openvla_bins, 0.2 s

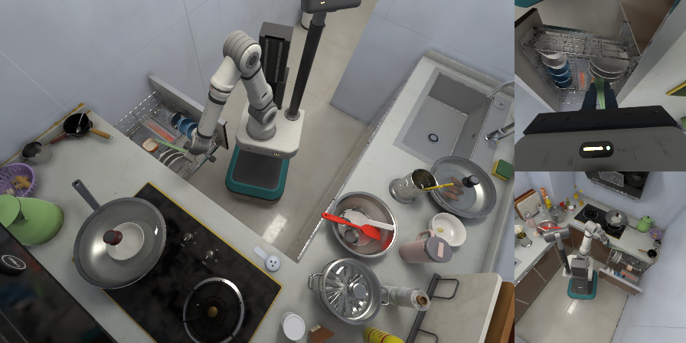R -328 -87 1125, -46 12 88, -41 85 -33, 13. Base. Camera 1857, 3 -40 -92

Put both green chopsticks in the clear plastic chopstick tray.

87 106 150 133 129 136 23 128 128 128
